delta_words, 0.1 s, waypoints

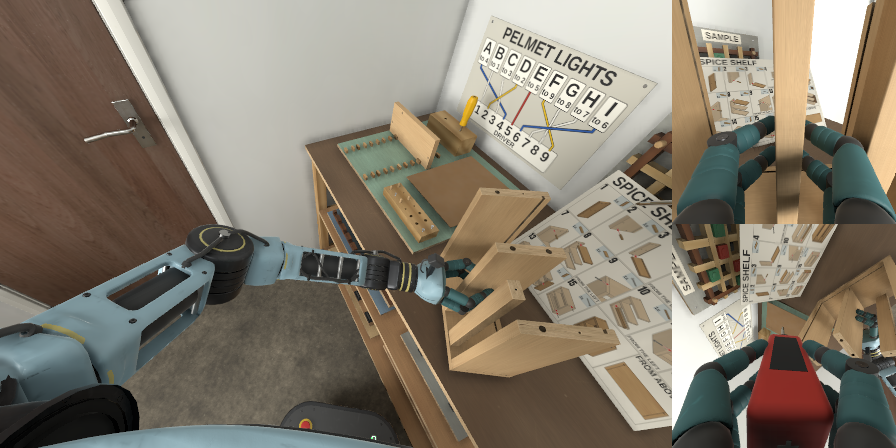R 436 188 178, 8 78 62, -72 48 -50, 33, tips 20 -23 130, 19 27 130, -19 24 130, -19 -25 131. L 291 507 231, 98 -1 -18, -18 2 -98, 10, tips 18 14 129, 19 -13 131, -19 -13 130, -19 14 130. Base. Head 8 52. Camera 656, 0 79 61, 100 0 0

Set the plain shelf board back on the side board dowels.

R left 2 up 1 near 1 tipaway 0 close 14t499538477i500446458m500448459r500555456 L down 4 near 2 tipnear 1 ccw 1 close 10t500464474i500549449m500547453r500452452 B500500500 E497500
